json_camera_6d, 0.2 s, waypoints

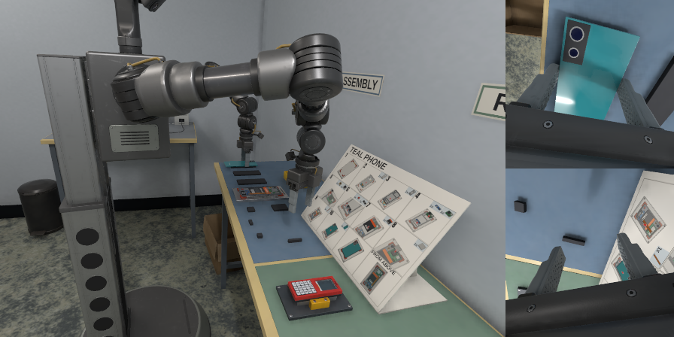R 147 112 852, -7 94 34, 75 -17 64, 67. L -40 -35 1436, -6 94 35, 26 35 -90, 74. Base. Camera 500, 6 -93 -35
{"right": {"position": [0.147, 0.112, 0.852], "rotation": [-0.654, -0.304, 0.693, 0.753, -0.171, 0.635], "gripper": 0.067}, "left": {"position": [-0.040, -0.035, 1.436], "rotation": [0.964, -0.038, 0.263, 0.259, 0.353, -0.899], "gripper": 0.074}, "base": [0.000, 0.000, 0.000]}

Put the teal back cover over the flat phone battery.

{"right": {"position": [0.147, 0.112, 0.852], "rotation": [-0.654, -0.304, 0.693, 0.753, -0.171, 0.635], "gripper": 0.067}, "left": {"position": [-0.037, -0.053, 1.424], "rotation": [0.964, -0.038, 0.263, 0.259, 0.352, -0.899], "gripper": 0.069}, "base": [0.000, 0.000, 0.000]}
